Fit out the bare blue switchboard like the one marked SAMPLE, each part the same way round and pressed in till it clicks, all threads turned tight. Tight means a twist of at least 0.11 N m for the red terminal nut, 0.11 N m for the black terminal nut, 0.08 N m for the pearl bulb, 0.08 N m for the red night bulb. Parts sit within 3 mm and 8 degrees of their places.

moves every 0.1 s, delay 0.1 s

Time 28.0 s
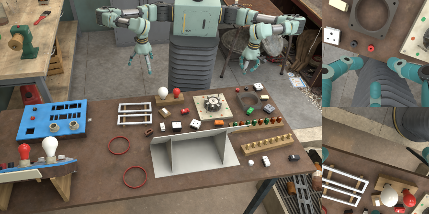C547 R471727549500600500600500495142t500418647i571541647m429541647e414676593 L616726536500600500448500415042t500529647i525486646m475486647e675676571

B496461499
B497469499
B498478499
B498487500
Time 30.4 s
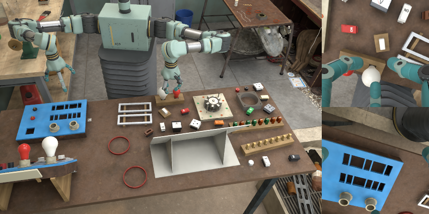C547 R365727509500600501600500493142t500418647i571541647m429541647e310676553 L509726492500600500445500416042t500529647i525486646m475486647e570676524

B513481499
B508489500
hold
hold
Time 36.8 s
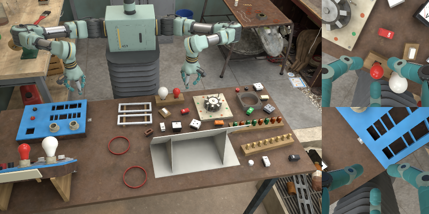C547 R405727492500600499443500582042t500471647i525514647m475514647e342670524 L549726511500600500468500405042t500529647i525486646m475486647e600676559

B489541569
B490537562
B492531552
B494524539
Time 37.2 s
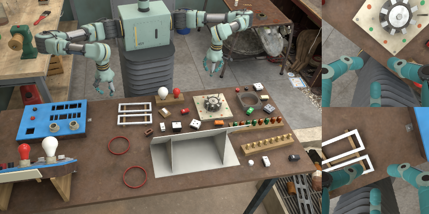C547 R440727490500600499429500570042t500471647i525514647m475514647e372670510 L578726536500600499486499401042t500529647i525486646m475486647e620676591

B497515524
B499506511
R496500499 B503505512
B507512523
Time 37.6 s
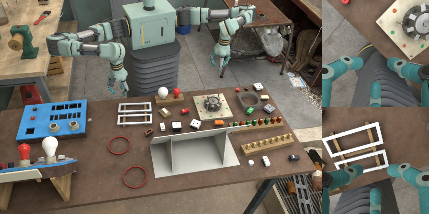C547 R449727490500600499425501566042t500471647i525514647m475514647e381670506 L585726543500600500491500400042t500529647i525486646m475486647e625676600

B512521539
B515528553
B517535564
B519539570
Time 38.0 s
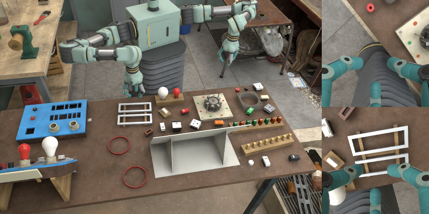C547 R480727485500600499416500555042t500471647i525514647m475514647e410669491 L606726557500600500506500400042t500529647i525486646m475486647e637676621

B520540573
B519539573
B518536568
B516532560
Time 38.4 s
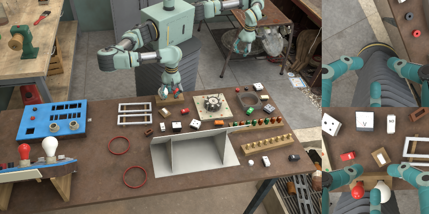C547 R524727487500600499407500536042t500471647i525514647m475514647e453670478 L632726584500600500526500404042t500529647i525486646m475486647e649676652

B514526550
B510519537
B506511521
B504505510
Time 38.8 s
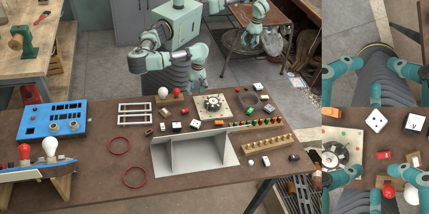C547 R547727492500600499403500525042t500471647i525514647m475514647e477670475 L644727601500600499537500407042t500529647i525486646m475486647e652676670

B508503513
B516505526
B525509542
B533513555
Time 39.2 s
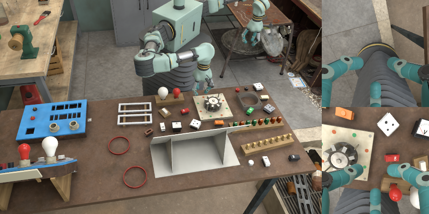C547 R559727491501600500402501518042t500471647i525514647m475514647e494670470 L648725606501600500544500410042t500529647i525486646m475486647e654676676

B538516565
B541518572
B543519574
B542518572
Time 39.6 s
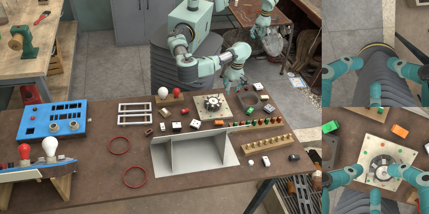C547 R602727497500600500400500498042t500471647i525514647m475514647e541670462 L666726627500600500561500421042t500529647i525486646m475486647e655676697

B539517567
B534514559
B527511548
B519508534
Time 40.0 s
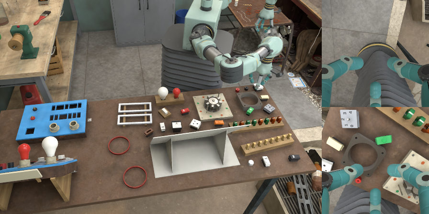C547 R636727508500600499402500480042t500471647i525514647m475514647e581670463 L676727648500600500574500433042t500529647i525486646m475486647e653676714

B510504518
hold
hold
hold
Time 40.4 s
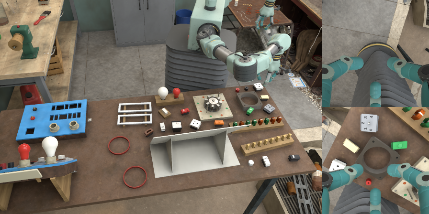C547 R641727511501600499403501477042t500471647i525514647m475514647e588670464 L676726652501600500576499435042t500529647i525486646m475486647e652676718

hold
hold
hold
hold
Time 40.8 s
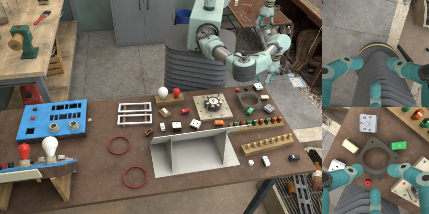C547 R642727511500600500403500477042t500471647i525514647m475514647e589670464 L677726652500600500576500435042t500529647i525486646m475486647e652676717

hold
hold
hold
hold
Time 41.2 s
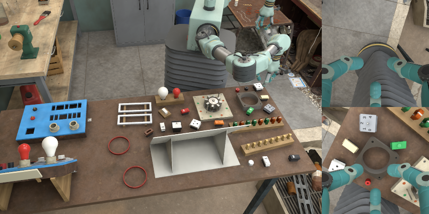C547 R641727511501600500403501477042t500471647i525514647m475514647e588670464 L676726652500600500576500435042t500529647i525486646m475486647e652676717

R499500498500501500500
R497503485500507500500
R495506469500514500500
R494511449500523500500
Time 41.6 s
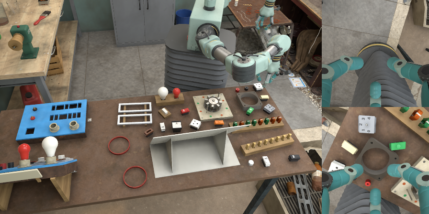C547 R641728507501600500402500483042t500471647i525514647m475514647e586671463 L677726652500600500576500435042t500529647i525486646m475486647e652676717

R492515435500530500500
R491518425500535500500
R490519421500537500500
R490519420500537500500
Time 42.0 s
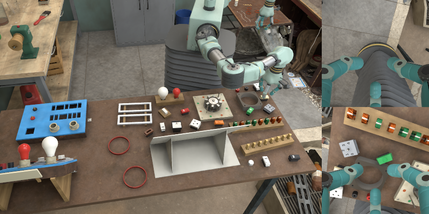C547 R639733486500600500401500517042t500471647i525514647m475514647e573677459 L676726651500600500576500435042t500529647i525486646m475486647e652676717

R491518420500537500500
R491518421499537500500
R490519420499537500500
R490519420499537500500
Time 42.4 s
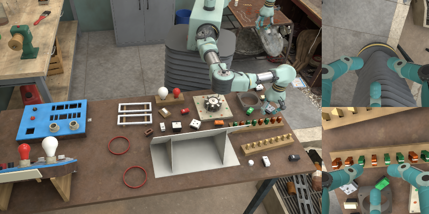C547 R636739461500600501415500553042t500471647i525514647m475514647e566682458 L676726651500600500576500435042t500529647i525486646m475486647e652676717

R490519420499537500500
R490518421499537500500e509503500
R491518421499537500500e517501501
R491518422499537500500
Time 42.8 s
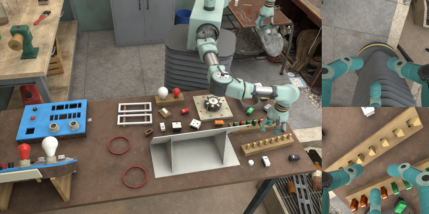C547 R633746436500600501443499582042t500471647i525514647m475514647e566684458 L676726651500600500576500435042t500529647i525486646m475486647e652676717

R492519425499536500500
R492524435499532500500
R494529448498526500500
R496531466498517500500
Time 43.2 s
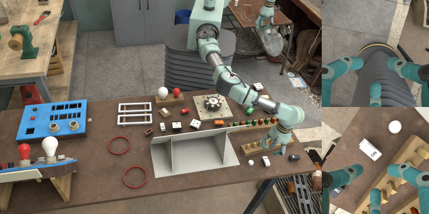C547 R631753415500600501475499597042t500471647i525514647m475514647e576687459 L676726651500600500576500435042t500529647i525486646m475486647e652676717

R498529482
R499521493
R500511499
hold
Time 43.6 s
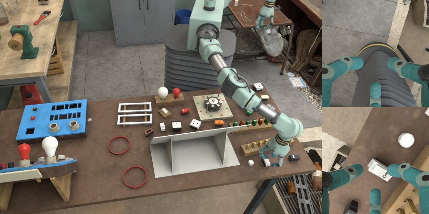C547 R630761410499600500483500599042t500471647i525514647m475514647e581691460 L676726651500600500576500435042t500529647i525486646m475486647e652676717

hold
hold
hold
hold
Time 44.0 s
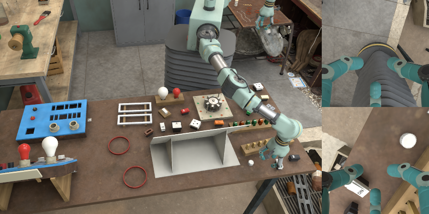C547 R631762410500600500483500599042t500471647i525514647m475514647e582691460 L676726651500600500576500435042t500529647i525486646m475486647e652676717

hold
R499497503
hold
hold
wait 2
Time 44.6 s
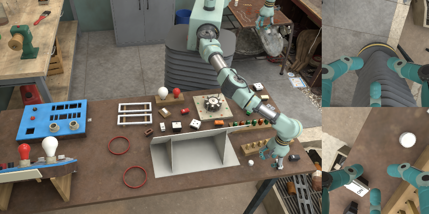C547 R631761410500600500483500599042t500471647i525514647m475514647e581691460 L676726651500600500576500435042t500529647i525486646m475486647e652676717

R496498501 B501500501
R490498499500501499500 B502500504
R481498497500502499500 B505501509
R471498495500503500500 B507501513
R462498494500504500500 B509502517
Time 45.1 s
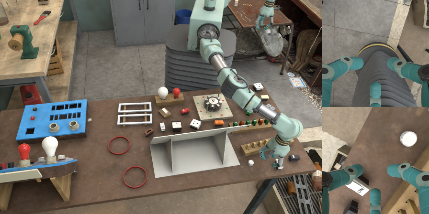C547 R632761411500600500482500598042t500471647i525514647m475514647e582691459 L677726653501600500577500437042t500529647i525486646m475486647e651676719

R455498492500505500500 B510502519
R449498491500505500500 B511502520
R447498491500505500500 B511501520
R449498491500505500500 B510501519
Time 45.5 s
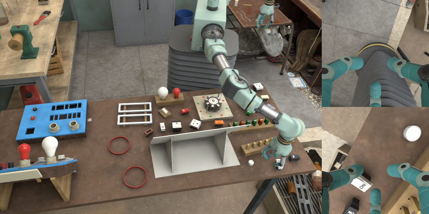C547 R634761411500600500482500598042t500471647i525514647m475514647e581691458 L678726659500600500581500441042t500529647i525486646m475486647e649676723

R454498492500505500500 B509501517
R462498493500504500500 B507502513
R473498496500503500500 B505501509
R484498499
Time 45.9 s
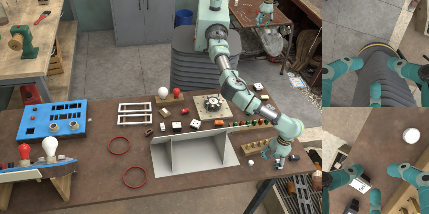C547 R632762410500600500482500598042t500471647i525514647m475514647e580691457 L679726664500600500583500445042t500529647i525486646m475486647e647676727

R491498500
hold
hold
hold
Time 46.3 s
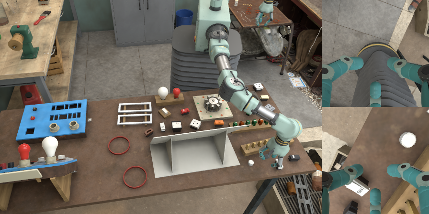C547 R630761410500600500483500598042t500471647i525514647m475514647e579691457 L679726664500600500584500445042t500529647i525486646m475486647e647676727

R507498500500503500500
R515498498500507500500
R525498496500511500500
R531499495500514500500
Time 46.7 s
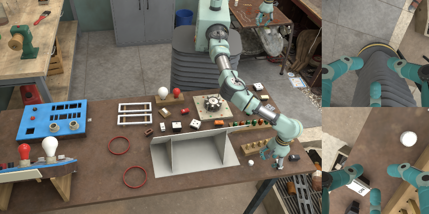C547 R633761410500600500487500599042t500471647i525514647m475514647e583691457 L679726664500600500584500445042t500529647i525486646m475486647e647676727

R532498495499514500500
R528499496499513500500
R519498498
hold
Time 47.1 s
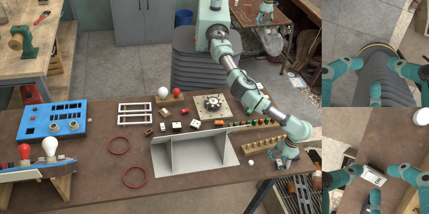C547 R642761408500600500501500600042t500471647i525514647m475514647e596691459 L679726664500600500584500445042t500529647i525486646m475486647e647676727

hold
hold
hold
hold
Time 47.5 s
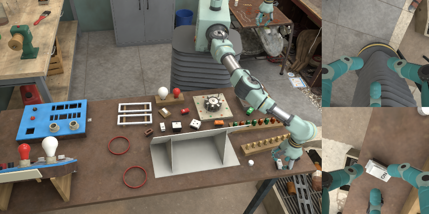C547 R644761407500600500504500600042t500471647i525514647m475514647e597691459 L679726664500600500584500445042t500529647i525486646m475486647e647676727

R499501502
R499504501
R499509501500501500500
R499513501
R499514502
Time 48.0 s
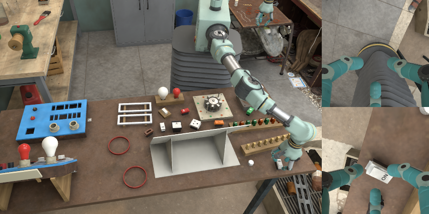C547 R644764407500600500504500600042t500471647i525514647m475514647e598693459 L679726664500600500584500445042t500529647i525486646m475486647e647676727

R499512502
R498508502
hold
hold
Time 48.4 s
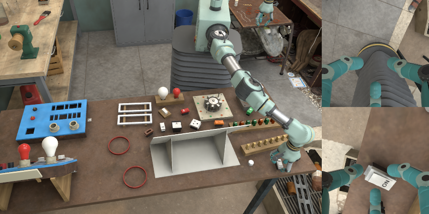C547 R644768407500600500504500600042t500471647i525514647m475514647e599694460 L679726664500600500584500445042t500529647i525486646m475486647e647676727

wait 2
Rt500506500i495497500m505497500
hold
Rt500506500
Rt500506500i495497500m505497500
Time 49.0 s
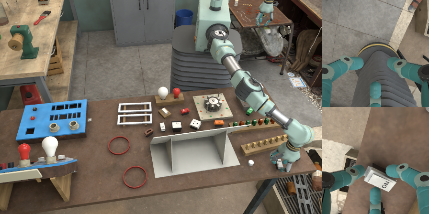C547 R644768407500600500504500600033t500476647i521512647m479512647e598694460 L679726664500600500584500445042t500529647i525486646m475486647e647676727

Rt500506500i495497500m505497500
Rt500506500i495497500m505497500
Rt500503499i497498499m503498499
Rt500506497i492495496m508495496
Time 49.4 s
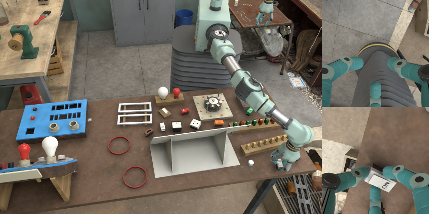C547 R644768407500600500504500600024t500481647i518510648m482510648e598694460 L679726664500600500584500445042t500529647i525486646m475486647e647676727

Rt500510495i487492493m513492493
Rt500511495i485492492m515492492
R499493501500495500500t500510495
R499485501500487500500
R499472502500477500500
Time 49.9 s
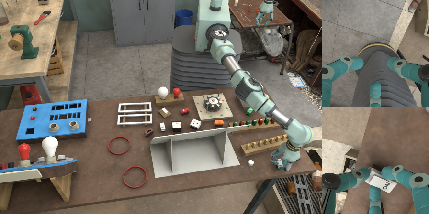C547 R644767407500600500500500600022t500482646i517510647m483509647e598694460 L679726664500600500584500445042t500529647i525486646m475486647e647676727

R499457503500468500500
R500447512500462500500
R502444525500459500500
R505451542500457500500
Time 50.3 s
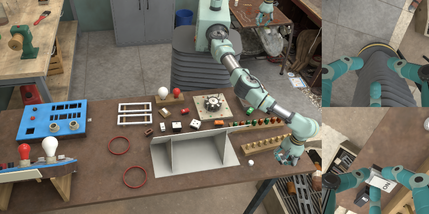C547 R644753410500600500464500593022t500482646i517510647m483509647e594688459 L679726664500600500584500445042t500529647i525486646m475486647e647676727

R507462558500457500500
R509472570500456500500
R509479576500456500500
R510482580501456500500
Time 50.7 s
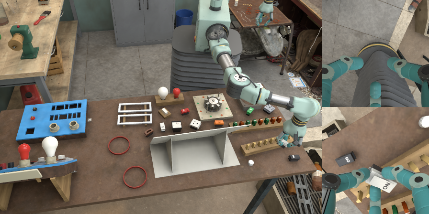C547 R647743428500600499426501567022t500482646i517510647m483509646e583687457 L679726664500600500584500445042t500529647i525486646m475486647e647676727

R510484581501457500500
R510484582501456500500
R510484581501456500500
R510485581501456500500
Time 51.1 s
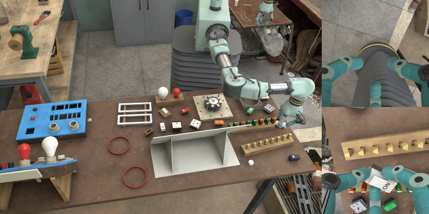C547 R651738453500600499404501526022t500483646i517510647m483509646e581687457 L679726664500600500584500445042t500529647i525486646m475486647e647676727

R510485582501457500500e520488503
R511485582501457500500t500509496i485494492m515494492e524485503
R510485581500456500500e530482505
R510485581500456501500e536480507
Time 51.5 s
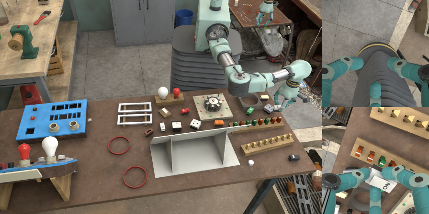C547 R655734477501600500402501480021t500483646i517510646m483510646e588683458 L679726664500600500584500445042t500529647i525486646m475486647e647676727

R510485581501456501500
R510485581501457500500
R510485581501457500500
R509486577501459500500
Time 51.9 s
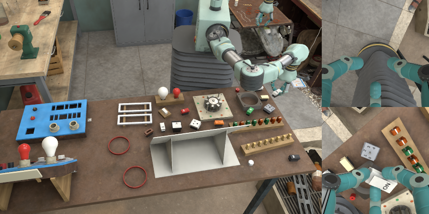C547 R659729502500600500422500438021t500483646i517510646m483510646e602676462 L679726664500600500584500445042t500529647i525486646m475486647e647676727

R508487568501464500500
R505490552501472500500
R502494532
hold
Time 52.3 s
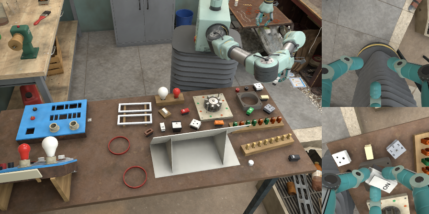C547 R661726520500600500446500416021t500483646i517510646m483510646e615671467 L679726664500600500584500445042t500529647i525486646m475486647e647676727

hold
hold
hold
hold
B498500494
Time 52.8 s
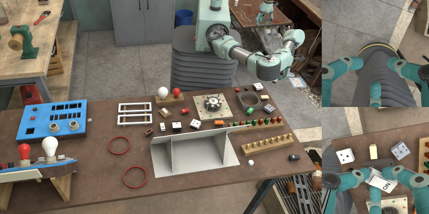C547 R661726521500600501448501414021t500483646i517510646m483510646e616671468 L679726664500600500584500445042t500529647i525486646m475486647e647676727

B495501484
B492501472
B489501461
B486502450
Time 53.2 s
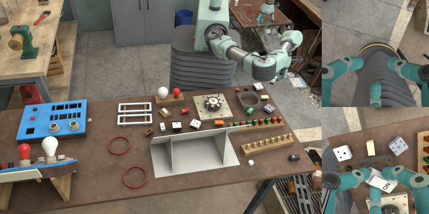C547 R654726517500600501443500418021t500483646i517510646m483510646e603671466 L680726659500600500580500440042t500529647i525486646m475486647e653676722

B483503441
B481503434
B479503428
B477504423
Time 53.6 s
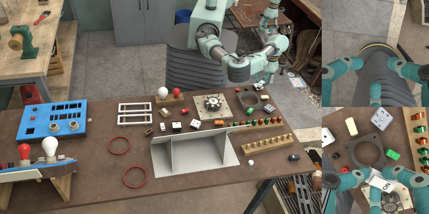C547 R631726506500600501430500429021t500483646i517510646m483510646e568671465 L682726641500600500568500427042t500529647i525486646m475486647e667676707

B477504420
R499498501 B477504420
B477504421
Ri485494493m515495493 B478504423
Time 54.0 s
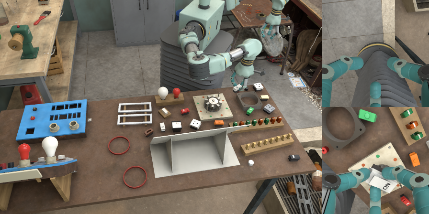C547 R597726499501600501415501447021t500483646i517510646m483510646e527671474 L678726619500600500550500413042t500529647i525486646m475486647e679676686

B480503428
B481503434
B483502442
B486502451
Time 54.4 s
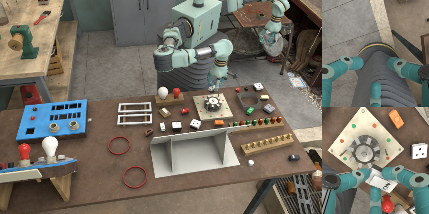C547 R567726499501600500406501466022t500483646i517510646m483510646e494671488 L671726600500600500531500405042t500529647i525486646m475486647e685676666

B489502462
B492501473
B496500485
B499500493
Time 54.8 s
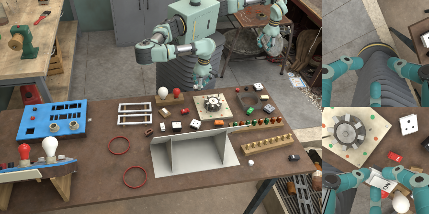C547 R552726502501600500403501476022t500483646i517510646m483510646e481671496 L665726591500600500521500402042t500529647i525486646m475486647e687676657

B501498491
B502495480
B503493468
Rt500508497i484495493 B504490457
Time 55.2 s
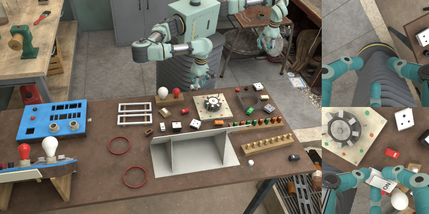C547 R547726501500600500402500480022t500483646i517510646m483510646e474671498 L664727585500600500516500401042t500529647i525486646m475486647e687676648

B505488447
B505486438
B505484430
B506482425
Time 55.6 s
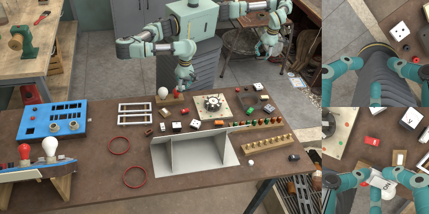C547 R523726498500600500400500496022t500483646i517511646m483510646e450671508 L653726562500600500500500400042t500529647i525486646m475486647e686676618

B506482422
B506482420
B506482420
B506482422
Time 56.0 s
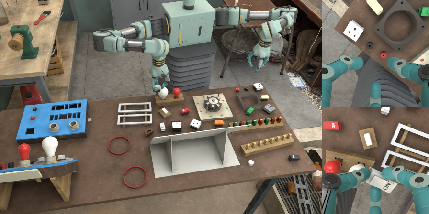C547 R491726500501600500402501519022t500483646i517511646m483510646e421671528 L631726532500600500477500403042t500529647i525486646m475486647e677676579

B506483425
B506484430
B505485438
B504487447
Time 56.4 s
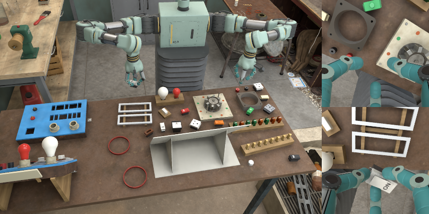C547 R462726509501600500408501540022t500483646i517511646m483510646e400671550 L606726511500600500457500410042t500529647i525486646m475486647e661676548

B504490456
B503493467
B502496479
B501498491
